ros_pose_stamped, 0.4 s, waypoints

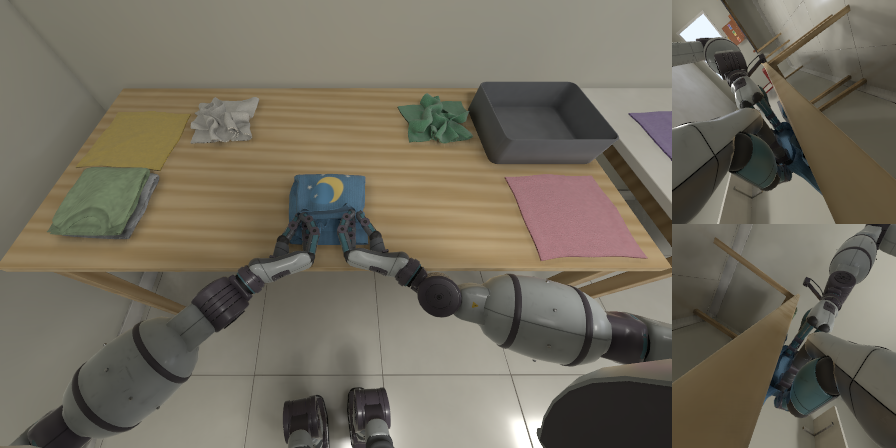R 521 -88 841, 99 13 2, -13 99 -1, 0, tips 21 43 154, 30 63 155, 5 64 155. L 527 43 842, 97 -25 1, 25 97 1, 0, tips 19 -48 154, 30 -63 155, 6 -62 154. Base. Head -6 60. Camera 200 -7 1383, 50 -5 -86, -11 -99 0
right_pose: {position: {x: 0.5207, y: -0.0878, z: 0.8414}, orientation: {x: -0.049, y: 0.700, z: 0.042, w: 0.712}}
right_gripper: {position: 0.0001}
right_thumb: {thumb_x: 0.0210, thumb_y: 0.0428, thumb_z: 0.1543}
right_index: {index_x: 0.0299, index_y: 0.0625, index_z: 0.1549}
right_middle: {middle_x: 0.0047, middle_y: 0.0641, middle_z: 0.1553}
left_pose: {position: {x: 0.5272, y: 0.0430, z: 0.8419}, orientation: {x: 0.092, y: 0.696, z: -0.087, w: 0.707}}
left_gripper: {position: 0.0000}
left_thumb: {thumb_x: 0.0194, thumb_y: -0.0480, thumb_z: 0.1536}
left_index: {index_x: 0.0301, index_y: -0.0633, index_z: 0.1552}
left_middle: {middle_x: 0.0061, middle_y: -0.0616, middle_z: 0.1538}
base: {forward: 0.0000, left: 0.0000, turn_left: 0.000}
head: {pan: -0.106, tilt: 1.044}

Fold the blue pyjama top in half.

right_pose: {position: {x: 0.5179, y: -0.0868, z: 0.8424}, orientation: {x: -0.054, y: 0.671, z: 0.037, w: 0.738}}
right_gripper: {position: 0.0000}
right_thumb: {thumb_x: 0.0250, thumb_y: 0.0763, thumb_z: 0.1415}
right_index: {index_x: 0.0289, index_y: 0.0413, index_z: 0.1461}
right_middle: {middle_x: 0.0063, middle_y: 0.0533, middle_z: 0.1498}
left_pose: {position: {x: 0.5247, y: 0.0428, z: 0.8422}, orientation: {x: 0.093, y: 0.666, z: -0.085, w: 0.736}}
left_thumb: {thumb_x: 0.0251, thumb_y: -0.0786, thumb_z: 0.1408}
left_index: {index_x: 0.0285, index_y: -0.0424, index_z: 0.1458}
left_middle: {middle_x: 0.0060, middle_y: -0.0543, middle_z: 0.1498}
base: {forward: 0.0001, left: 0.0001, turn_left: 0.000}
